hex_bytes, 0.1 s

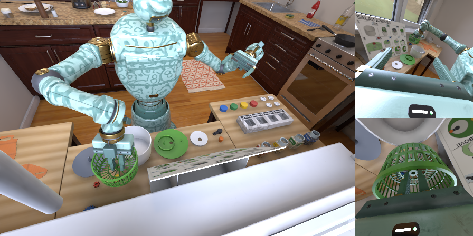R -159 523 232, 1 94 -34, 100 -1 -1, 20. L 299 375 664, -68 7 -73, -73 -14 67, 110. Camera 1459, 6 75 66, 100 -8 0

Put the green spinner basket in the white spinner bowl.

90A8237A1800800800DC4800800800800800800000
